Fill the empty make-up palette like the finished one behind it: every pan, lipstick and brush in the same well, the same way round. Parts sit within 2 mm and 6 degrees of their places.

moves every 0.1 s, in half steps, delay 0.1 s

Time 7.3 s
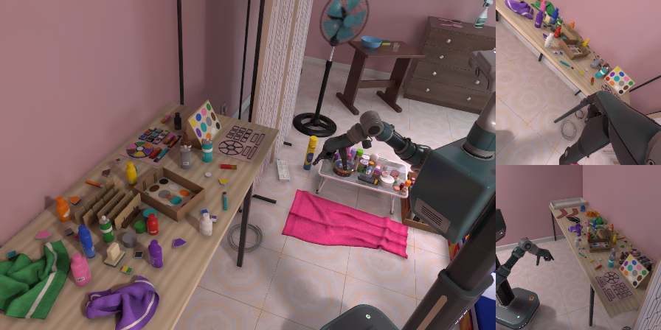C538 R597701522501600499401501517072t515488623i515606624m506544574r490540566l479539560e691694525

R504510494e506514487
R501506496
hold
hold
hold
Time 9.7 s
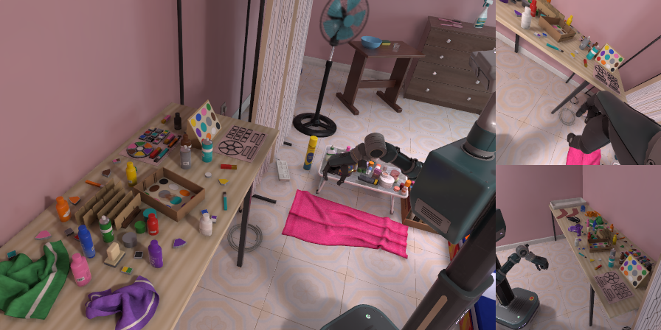C538 R603716520500600500410500544021t515522625i516571625m506544574r490540566l479539560e699704513

Rt500506499i500495499m501500500r500500499
Rt500501500i500503500m500500501r500500501 B504502506
B512506517
B522511530
B531515542
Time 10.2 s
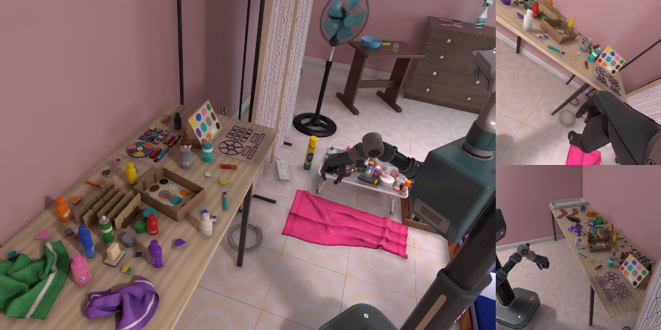C538 R599716520499600500409500542016t515525624i516569625m506544575r490540567l479539560e696704515

Ri499500500r500500499 B538519552
B545523562
B549527569
B553529574
B554530577
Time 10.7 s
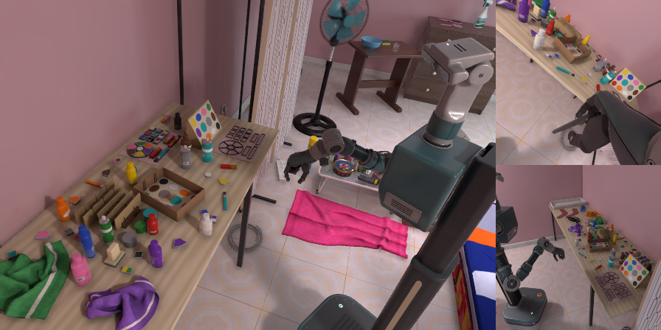C538 R559716516500600500403500522017t515525624i515569625m506544575r490540566l479539560e659704530

B555530578
B554530578
B553529575
B549527569
B544524562
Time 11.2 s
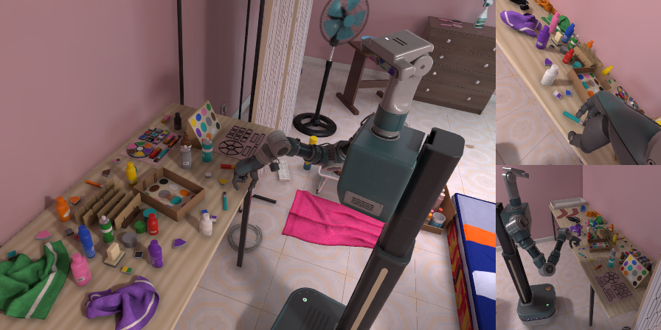C538 R511716497500600500400500495017t515525624i515569625m506544575r490540566l479539560e604704538

B537520553
B530516543
B522511531
B514506519
hold
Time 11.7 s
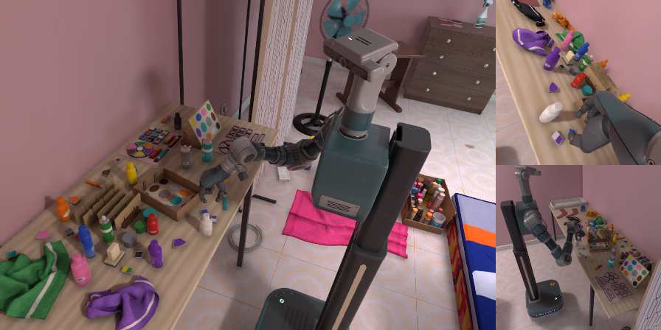C538 R485716480500600500402500479017t515525624i515569625m506544575r490540566l479539560e567704535

hold
hold
hold
hold
hold
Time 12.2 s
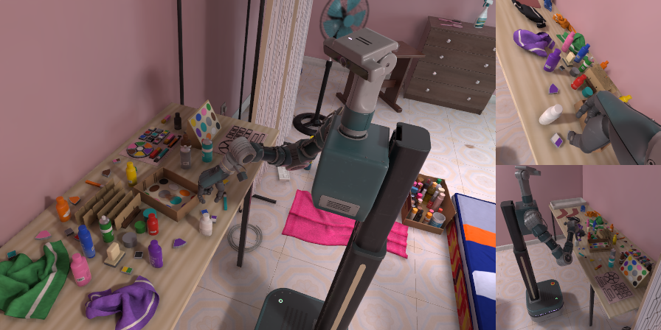C538 R485716480500600500402500479017t515525624i515569625m506544575r490540566l479539560e565704535

hold
hold
hold
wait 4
R501500497500502500500
R504506501500508500500
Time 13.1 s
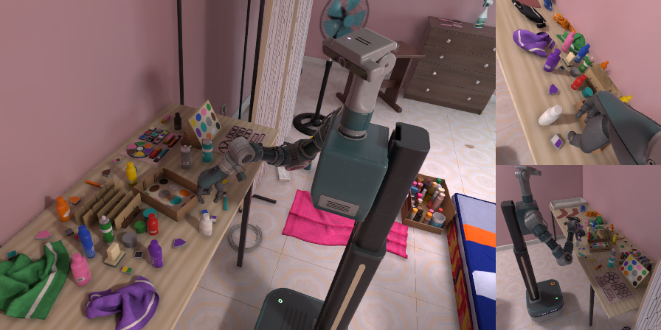C538 R485716480500600500402500479017t515525624i515569625m506544575r490540566l479539560e564704535

R508514504502518499500
R513522506502528499500
R516528510500536500500
R514532510501534502500
R511534507501526502500
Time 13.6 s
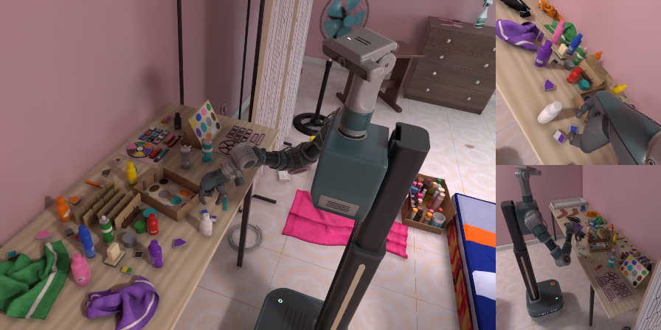C538 R487721482500600500400500497017t515525624i515569625m506544575r490540566l479539560e568707532

R507528502502516499500
R504522501
R500512500
R501506497500500500500
R501502497
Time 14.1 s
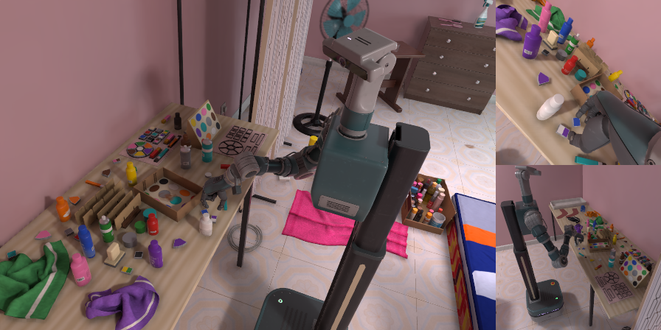C538 R488727483500600500400500510017t515525624i515569625m506544575r490540566l479539560e572710529

hold
hold
hold
R504512499
R506526498
R506536500500498500500
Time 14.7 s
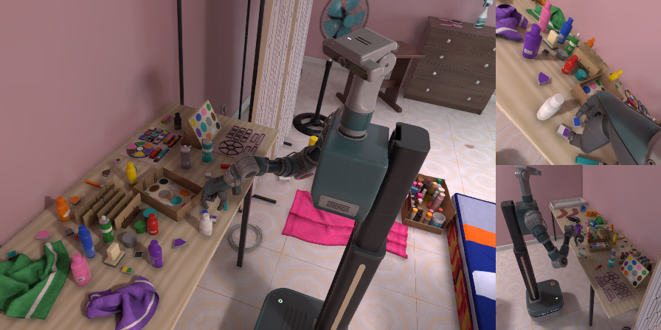C538 R488728483500600500400500510017t515525624i515569625m506544575r490540566l479539560e573710529

R506536498
R504530499
R504520499
R502510499
hold
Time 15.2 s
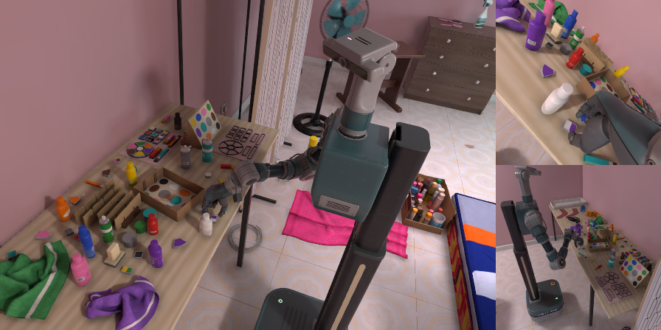C538 R489736483500600500400500509017t515525624i515569625m506544575r490540566l479539560e577711530

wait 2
R501500497
R501504497
R499508498500502500500
R499512498
R501512497
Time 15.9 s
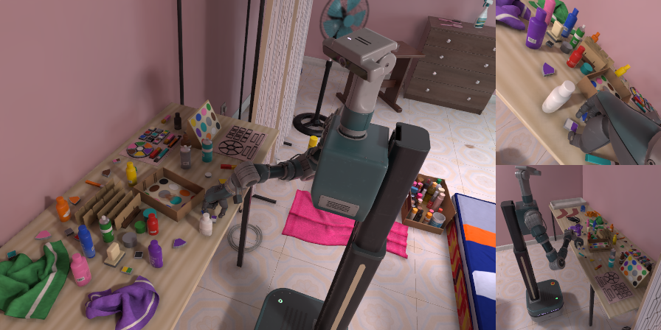C538 R489738484500600500400500509017t515525624i515569625m506544575r490540566l479539560e578711529

R501512497
R502510499
R501510497
R501512497
R501512497
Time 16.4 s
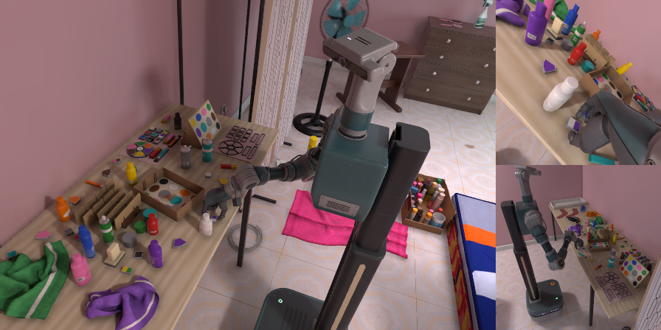C538 R489741484500600500400500510017t515525624i515569625m506544575r490540566l479539560e579711529

R501512497
R501512497
R501498497
hold
Ri500500501
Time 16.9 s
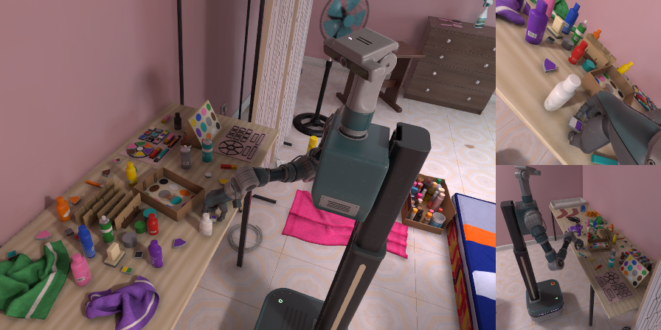C538 R489742484500600500400500510017t515525624i515569625m506544575r490540566l479539560e580711529

hold
R504500499
hold
Rt500504500i500493499
R501500497
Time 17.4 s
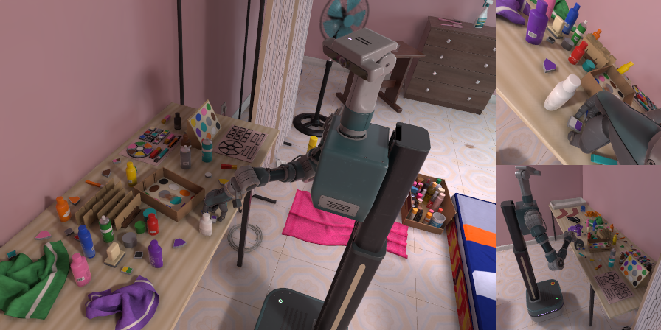C538 R489742484500600500400500510017t515524624i515570626m506544575r490540566l479539560e580711529

Rt500504500i501493499
R501498497t500504500i501495500
hold
Rt500499500i499500500
Rt500504499i500496499m500500499r500500499l500500499
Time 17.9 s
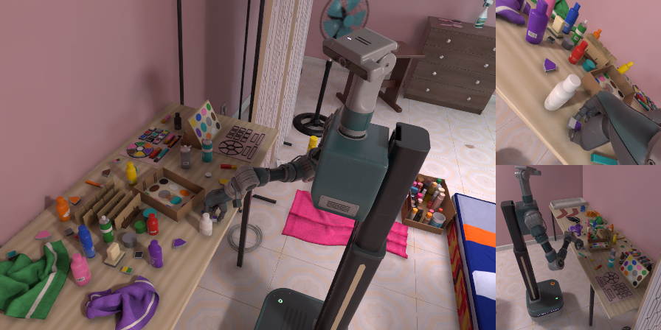C538 R489742484500600500400500510009t515529624i516562626m506544575r490540566l479539560e580711529

Rt501506498i501494498m500500497r500500497l500500497
Rt500506498
Rt500507498i501493498m500500497r500500497l500500497
Rt500507499m500500497r500500497
Rm500500497r500500497l501501498
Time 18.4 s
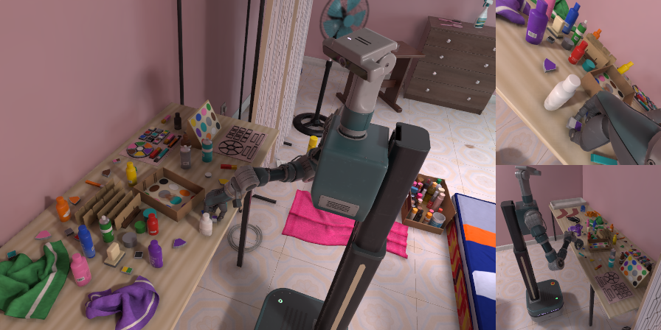C538 R489742484500600500400500510008t515530624i516561625m507544572r490540563l479539557e580711529

Rm500500497r500500497l501501498
hold
Rm500500497r500501498l500501498
hold
hold
R502484499m500501498r499501499l500500499
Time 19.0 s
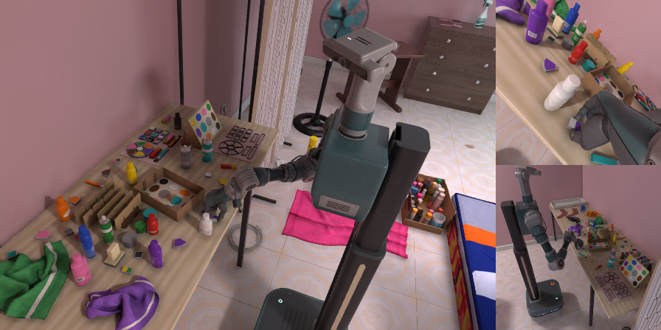C538 R489742484500600500400500510008t515530624i516561625m507544566r490541558l479541553e580711529

R499468504
R496458527500502500500
R492458551500504500500
R489456580500506500500
R485456595500508500500
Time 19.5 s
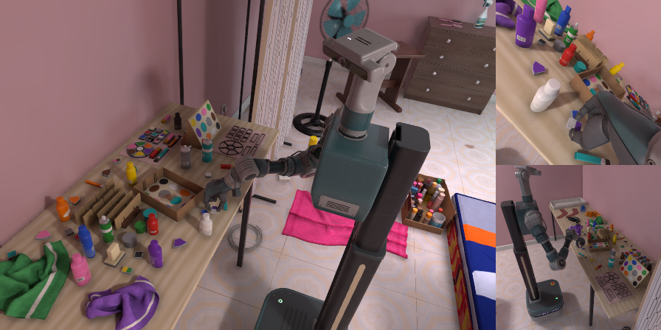C538 R488734491500600500401500512008t515530624i516561625m507545564r490541558l478541552e579709532

R485456606500508500500
R487460608502508499500
R488464609502508499500
R489468611500508500500
R489470613500508500500e519454551
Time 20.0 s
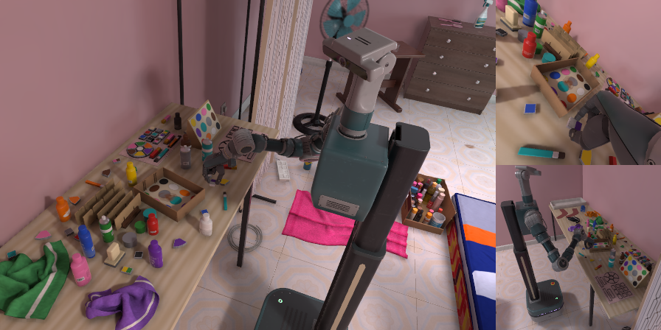C538 R485723518500600500402500518008t515530624i516561625m507545564r490541558l478541552e581700545

R492470614501508502500
R495468613503510501500
R499470612502510499500
R501468611500508500500
R506470614500506500500
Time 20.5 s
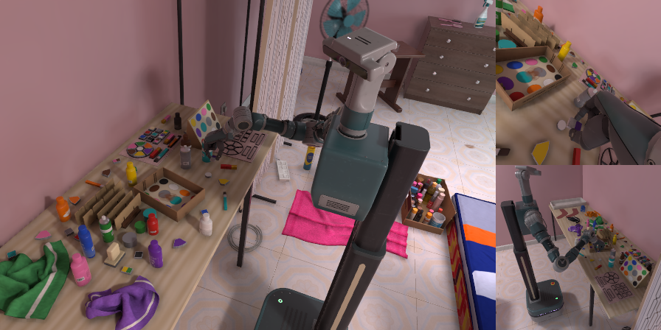C538 R483716548500600500403500526008t515530624i516561625m507545564r490541558l478541552e585690556

R512470612501506502500
R516476613503508501500
R522494611
R526514609500506500500
R533530605500506500500
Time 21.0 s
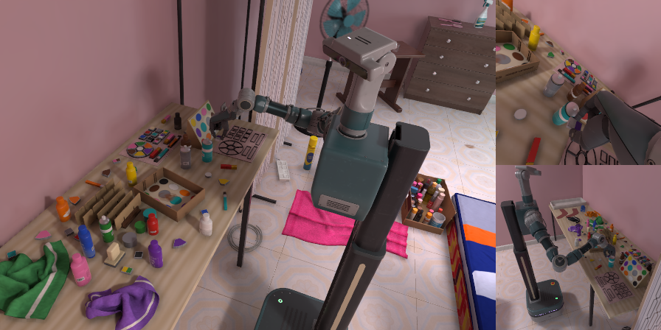C538 R487711577500600500405500530008t515530624i516561625m507545564r490541558l478541552e590680563

R538536603
R546540601502504499500
R551540597502504499500
R556540593
R560538592500502500500
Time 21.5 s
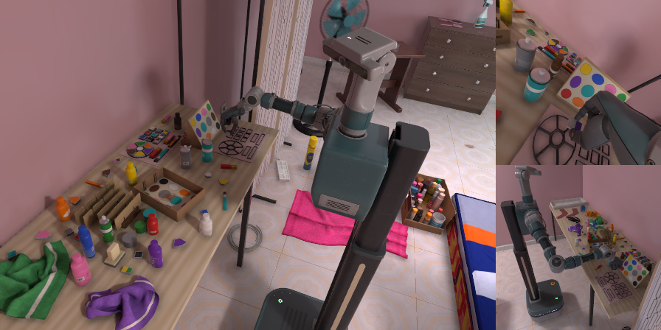C538 R498721603500600500406500534008t515530624i516561625m507545564r490541558l478541552e596677565

R561538587
R561536581500502500500
R557532570502502499500
R549526558
R537526542
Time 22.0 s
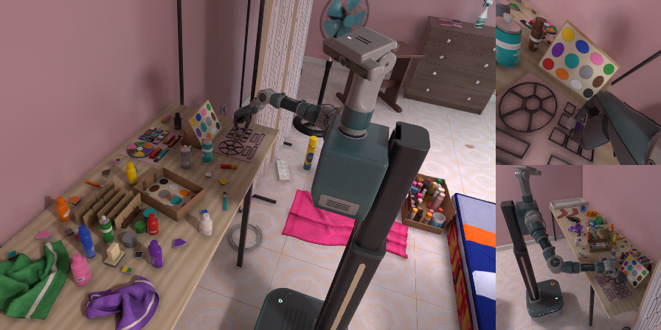C538 R512731624500600500406500535008t515530624i516561625m507545564r490541558l478541552e598676565

R527526531
R516524516
R508516504
R503508497
R503504497
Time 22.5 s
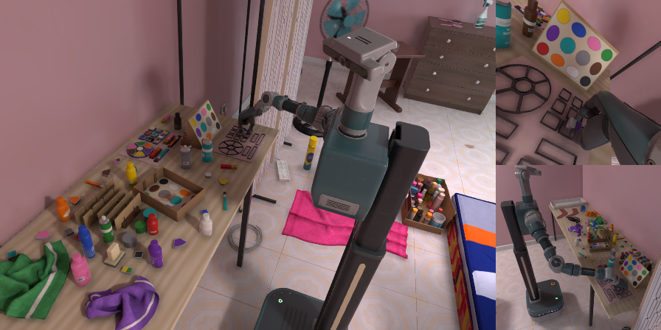C538 R517736630500600500406500535008t515530624i516561625m507545564r490541558l478541552e596677564

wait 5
R501496496
hold
hold
hold
R506498494
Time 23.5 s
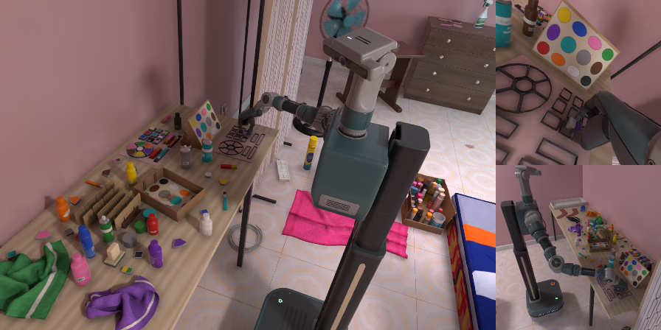C538 R517737630500600500406500535008t515530624i516561625m507545564r490541558l478541552e596678564

R509498491
R509496491501502502500
R506496492
hold
R503498495t502507498i501494498r500501500
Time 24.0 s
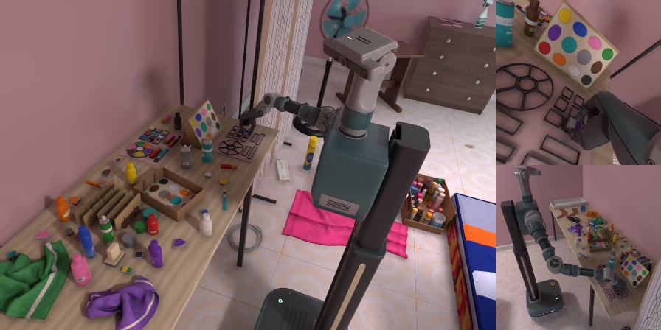C538 R518737629500600500407500536008t515530624i516561625m507545564r490541558l478541552e599677564

hold
hold
hold
R501498497
R502500499500498500500
R502502499500496500500
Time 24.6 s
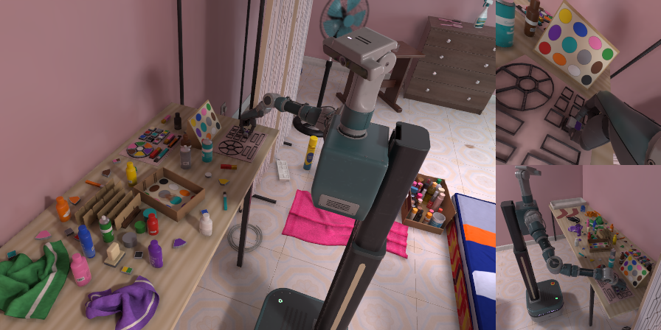C538 R519737629500600500407500536008t516531624i516561625m507545564r490542558l478541552e599677564

R501504497500496500500t500506498
R503506497
R503506497
R501506497
hold
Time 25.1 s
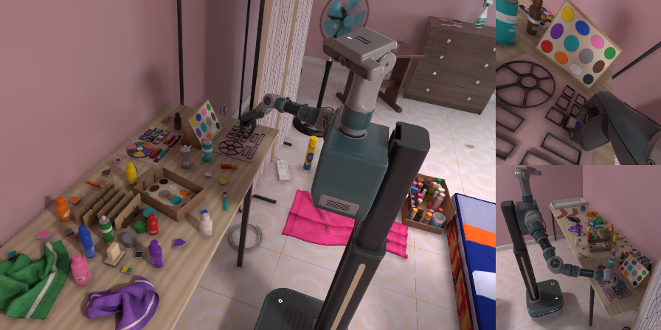C538 R519739629500600500406500534008t516530624i516561625m507545564r490542558l478541552e598678564

R501502496
R501498497
hold
hold
hold
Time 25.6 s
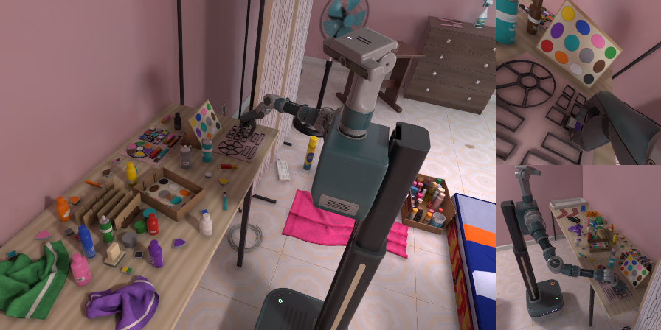C538 R519739629500600500406500534008t516530624i516561625m507545564r490542558l478541552e597678564

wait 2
Rt500504499i501496499
Rt500501500i500499500
Rt500499500i500501500
Rt500498500i500502500
Rt500498500i500502500
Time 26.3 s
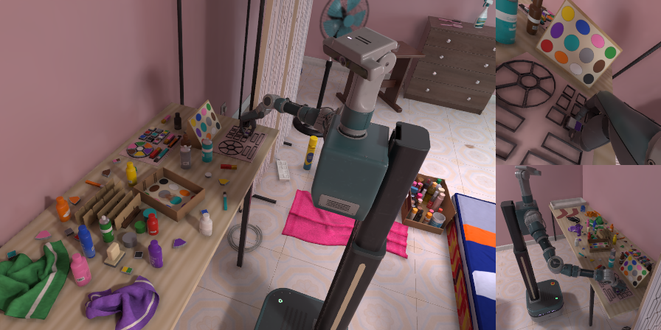C538 R519739629500600500406500534010t516529624i516562625m507545564r490542558l478541552e597678564

Rt500498500i500502500
Rt500499500
hold
R501496496
hold
hold
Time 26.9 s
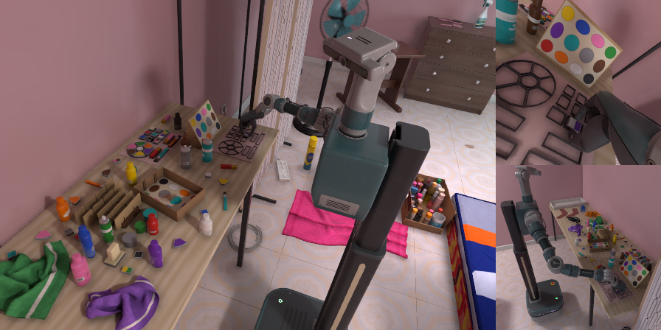C538 R519739629500600500406500534013t515527624i516564625m507545564r490542558l478541552e597678564

R503496497i499502500m500498503r500500502l500499502
R503494497t500499500i499503500m500500504r500500504l501497503
R501494497m500500504l500499505
R501494497m500500504r500500503l500500504
R501492497m499501503
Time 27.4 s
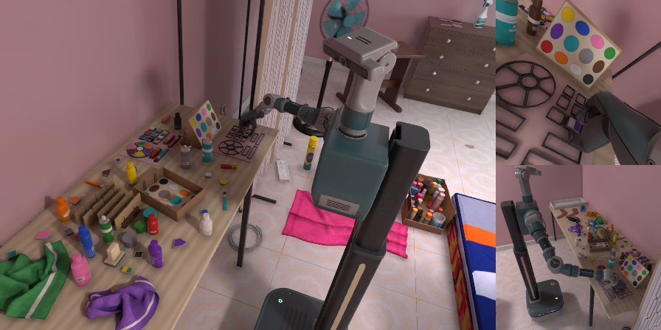C538 R519738629500600500406500534014t515526624i515567625m507544568r490542561l478539556e598678564

R501490497m499500502r500500502l501500502
R501486497m500500502
R501486496m500500502r500500502
Rm500500502r500499501l500500501
Rm500500502r500499501
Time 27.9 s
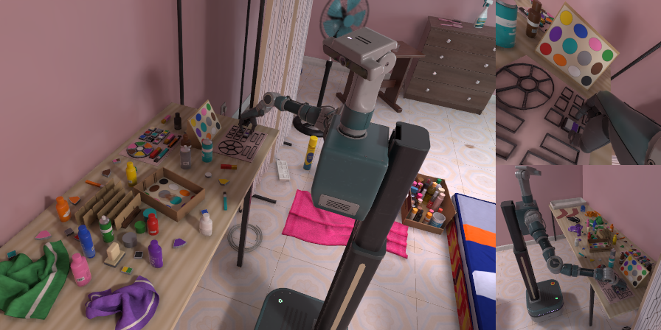C538 R519736629500600500406500534015t515526624i515567625m506544572r490542564l479539559e598677564

R503498497r500499501
hold
R501492497t500498500i500502500m500500501r500499501
R501480496502500499500
R496464489506506498500
R485452475507516496500
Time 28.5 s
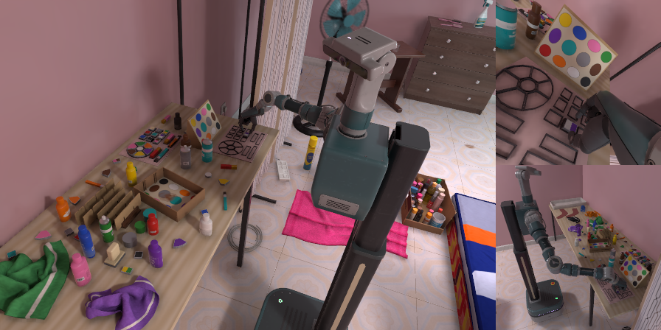C538 R519734629500600501406500534017t515524624i515569625m506544574r490540566l479539559e599677564

R471446457509528495500e520486504
R455442441509542495500e504498501
R445438430509552495500e482510497
R440434427508558493500
R443436430508556493500
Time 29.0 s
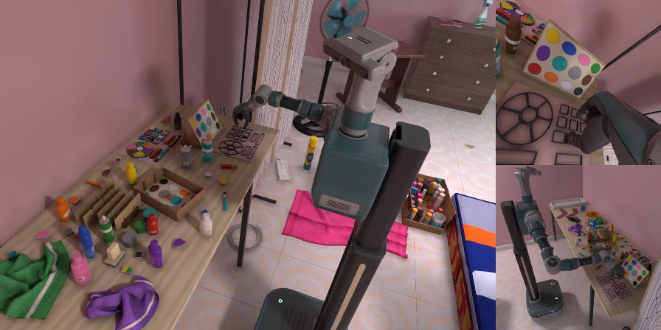C538 R509720617506600507422500563018t515524624i515569625m506544574r490540566l479539559e602674565

R447440435505552496500
R453446442503548497500
R463452451501540497500
R469460458502532499500
R477470468500526500500
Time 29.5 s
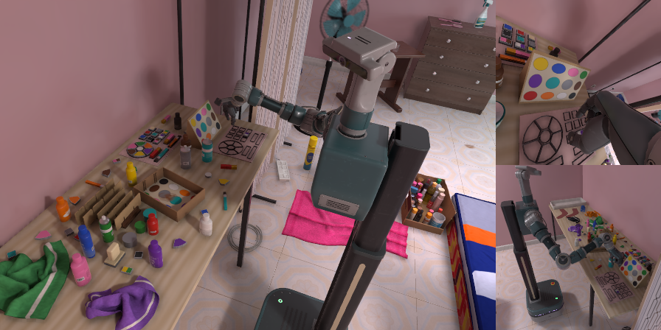C538 R497706603512599507454500589018t515524624i515569625m506544574r490540566l479539559e584680563

R484480476500518500500
R492490488499510498500
R500496494
R501498497500500500500
hold
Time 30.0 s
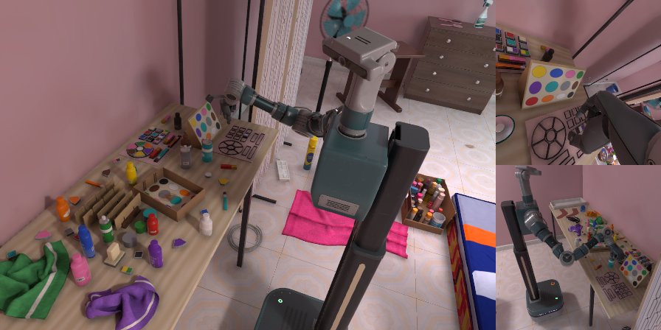C538 R494703599513599505465500594018t515524624i515569625m506544574r490540566l479539559e575680561

B500501500
B500507502
B499516506
B498526510
B497536513
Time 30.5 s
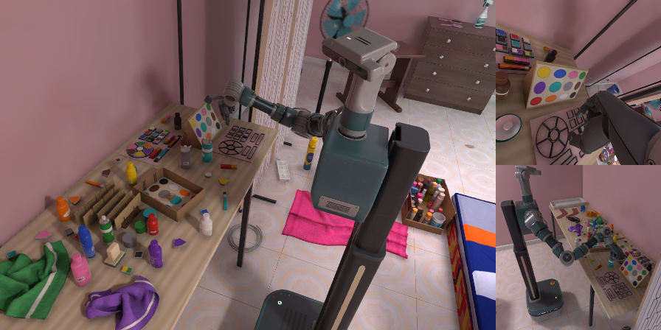C538 R492703595513599505464500593018t515524624i515569625m506544574r490540566l479539559e574681558

B497545515
B496553518
B495559521
B494564523
B494568524
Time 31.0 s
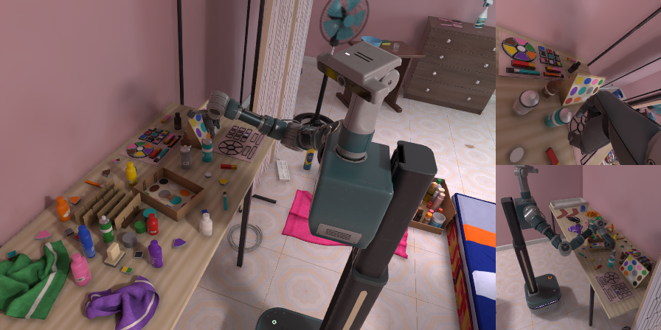C538 R476703563513599506458500591018t515524624i515569625m506544574r490540566l479539559e562681535

B494571525
B494573526
B494574526
B494573526
B494570525
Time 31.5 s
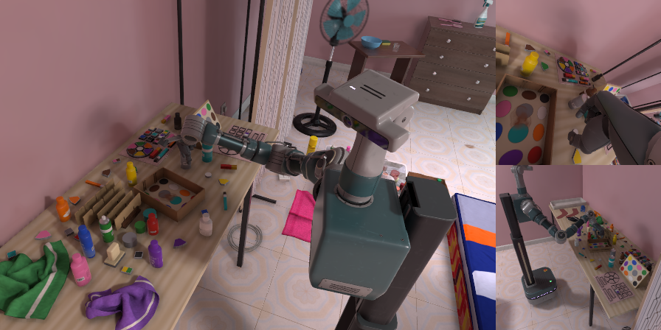C538 R458703516512599507450500587018t515524624i515569625m506544574r490540566l479539559e546681496

B494567524
B495562522
B495556520
B496549517
B497542514
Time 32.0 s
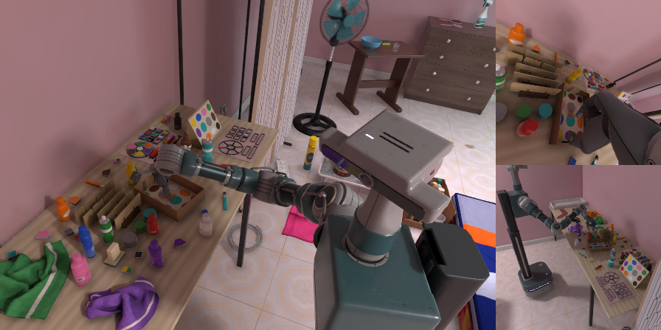C538 R445703474512599508443500582018t515524624i515569625m506544574r490540566l479539559e534680460

B498533511
B499523508
B499513505
hold
hold
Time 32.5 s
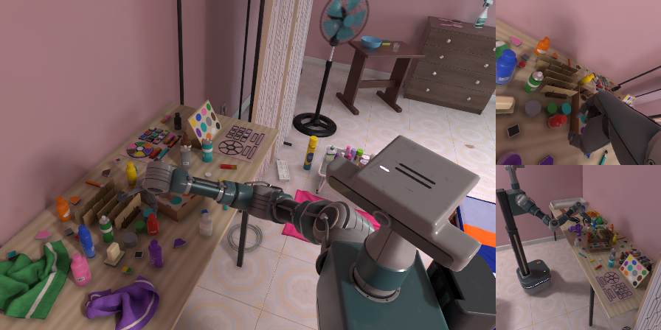C538 R441703457511599509441500580018t515524624i515569625m506544574r490540566l479539559e529680443

hold
hold
hold
hold
hold
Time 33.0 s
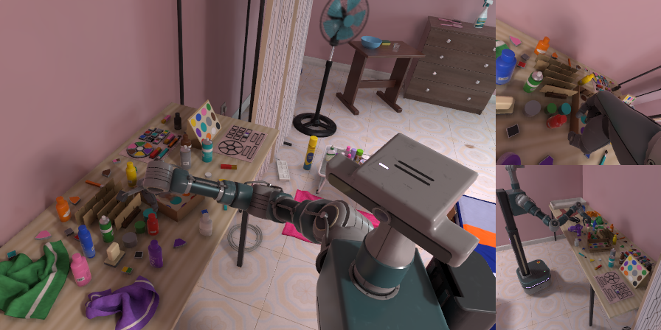C538 R441703457511599509441500580018t515524624i515569625m506544574r490540566l479539559e529681443

hold
R498504488500506500500
R492512475500514500500
R485522461500524500500
R481530449500530500500
R477538436500540500500
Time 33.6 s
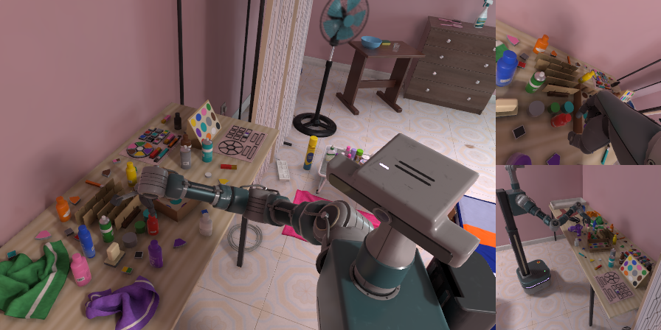C538 R439705453512599507448500586018t515524624i515569625m506544574r490540566l479539559e526682439

R472544427502546499500
R467548420502550499500
R469548420502552499500
R472546423500550500500
R475542430501546502500
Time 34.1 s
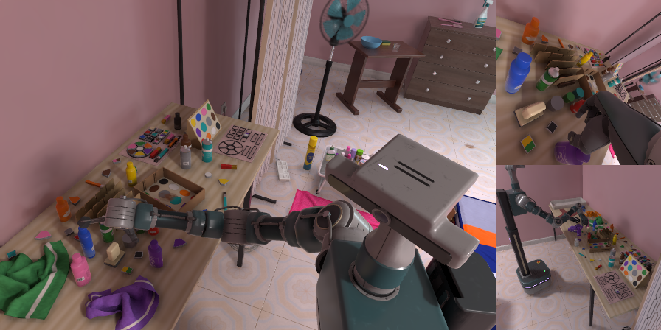C538 R432717435514599502486500599018t515524624i515569625m506544574r490540566l479539559e510687420

R478538440501538502500
R481534449500532500500
R487530462500524500500
R491528473500516500500
R497524486501508502500
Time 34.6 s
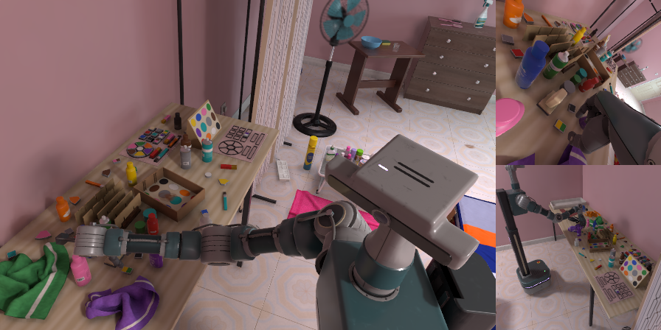C538 R426727421514599497518500598018t515524624i515569625m506544574r490540566l479539559e498685402

R500516494
R502508499500500500500
R501502497
R503500497
hold
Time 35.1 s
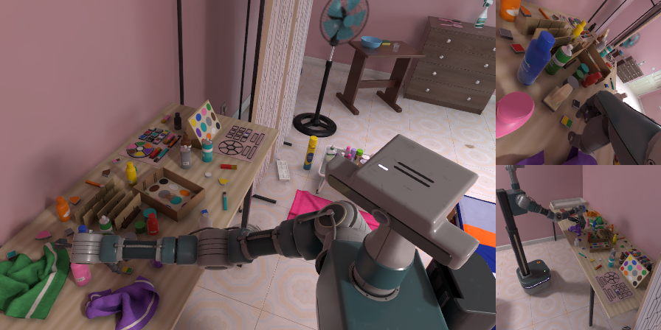C538 R425731419514599497522500598018t515524624i515569625m506544574r490540566l479539559e497685400

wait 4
R502498499
hold
hold
hold
R504502505
R506508511
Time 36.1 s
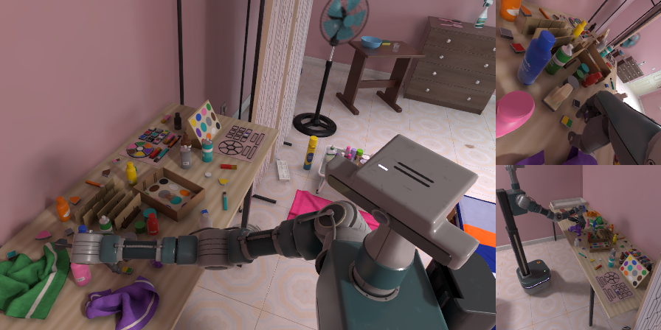C538 R425732419514599497522500598018t515524624i515569625m506544574r490540566l479539559e497685400

R507516515
R506520511
R504518507
R503512503
R502506499
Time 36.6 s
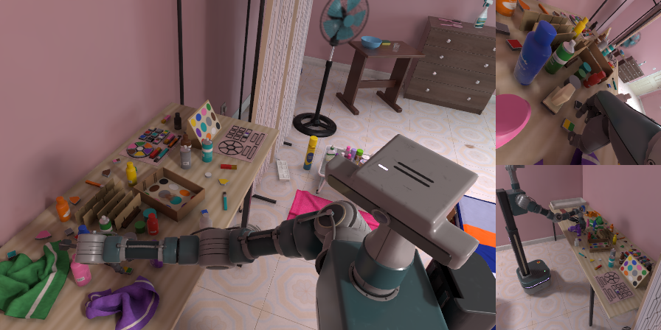C538 R426736423514599497522500598018t515524624i515569625m506544574r490540566l479539559e498686401

hold
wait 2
R503500497
R501504497
R501508496
R501510497
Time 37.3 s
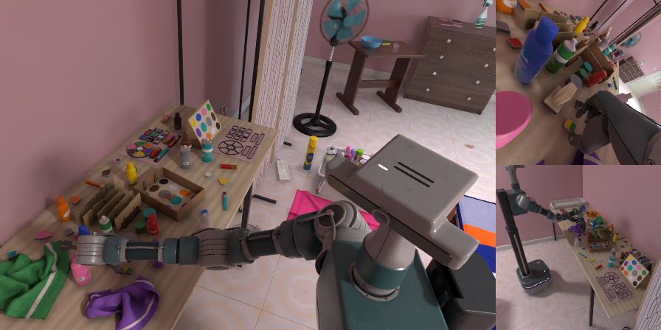C538 R426737422514599497522500598018t515524624i515569625m506544574r490540566l479539559e498686400

R501510497
R501510497
R503510497
R503510497
R504510499
